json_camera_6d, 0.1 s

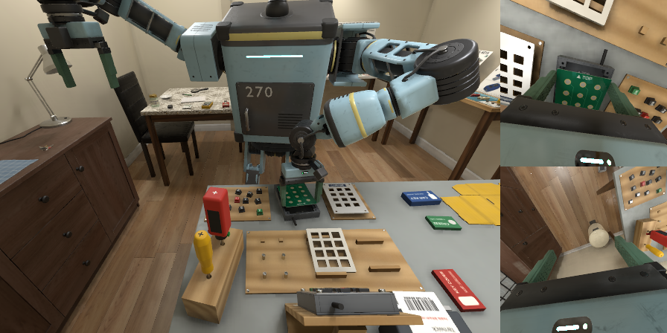R -381 -202 544, 3 84 53, 98 7 -16, 110. L 154 102 697, 5 89 45, -99 9 -8, 96. Base. Camera 510, -3 -85 -53
{"right": {"position": [-0.381, -0.202, 0.544], "rotation": [0.171, -0.531, 0.830, 0.985, 0.067, -0.160], "gripper": 0.110}, "left": {"position": [0.154, 0.102, 0.697], "rotation": [0.117, 0.439, -0.891, -0.992, 0.094, -0.084], "gripper": 0.096}, "base": [0.000, 0.000, 0.000]}

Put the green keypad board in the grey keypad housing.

{"right": {"position": [-0.380, -0.202, 0.544], "rotation": [0.171, -0.531, 0.830, 0.985, 0.067, -0.160], "gripper": 0.110}, "left": {"position": [0.154, 0.105, 0.699], "rotation": [0.117, 0.440, -0.891, -0.992, 0.093, -0.085], "gripper": 0.090}, "base": [0.000, 0.000, 0.000]}
